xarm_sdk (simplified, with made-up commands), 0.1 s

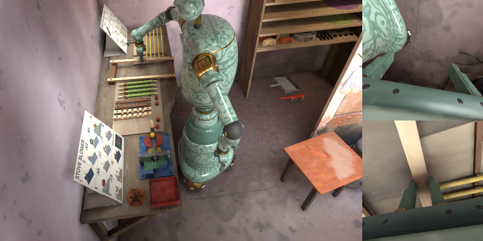R 391 -525 858, 1 -1 -100, -8 -100 1, 25. L -22 361 636, 6 -4 -100, 8 100 -4, 110. Base. Camera 290 1253 2020, -7 -68 -73, -99 14 -4
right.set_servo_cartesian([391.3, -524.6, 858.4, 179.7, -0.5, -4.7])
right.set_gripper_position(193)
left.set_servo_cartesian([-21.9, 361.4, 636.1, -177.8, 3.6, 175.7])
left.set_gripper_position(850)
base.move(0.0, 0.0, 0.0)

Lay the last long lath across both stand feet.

right.set_servo_cartesian([391.1, -525.6, 855.0, 179.7, -0.5, -4.8])
right.set_gripper_position(116)
left.set_servo_cartesian([-21.9, 361.5, 636.0, -177.8, 3.6, 175.7])
base.move(0.1, 0.1, 0.0)
